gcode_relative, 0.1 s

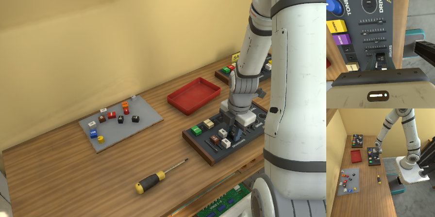R 375 -225 898, 0 0 -100, -100 1 0, 25. Base. Camera 3 267 1541, 65 -38 -66, -55 -83 -6

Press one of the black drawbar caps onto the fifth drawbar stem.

G91 G1 X0.0 Y0.0 Z0.0 A0.0 B0.0 C0.0 S0.3
